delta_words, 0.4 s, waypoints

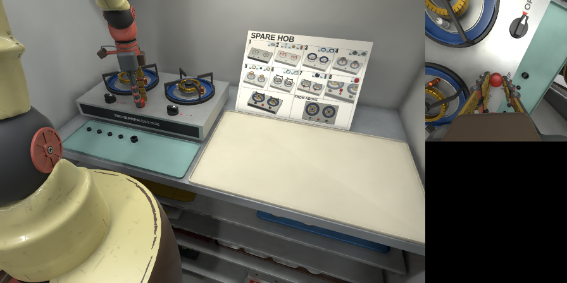R -265 466 768, 0 100 0, 9 0 -100, 30. Base. Camera 1381, -1 66 75, 100 1 0

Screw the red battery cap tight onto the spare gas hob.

R right 0 cw 7 close 9 B500500500
